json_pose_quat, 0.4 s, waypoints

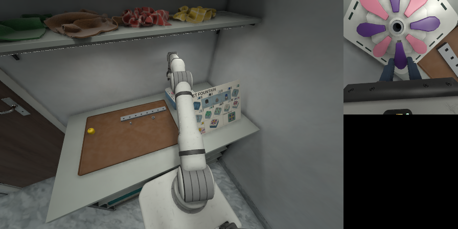R 760 -236 143, -1 0 -100, -74 67 0, 27. Base. Camera -4 117 707, 61 -28 -74, -41 -91 0
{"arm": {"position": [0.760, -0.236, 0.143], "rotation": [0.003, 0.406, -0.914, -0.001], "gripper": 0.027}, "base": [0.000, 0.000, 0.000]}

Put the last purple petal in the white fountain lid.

{"arm": {"position": [0.759, -0.237, 0.137], "rotation": [0.003, 0.405, -0.914, 0.000], "gripper": 0.000}}
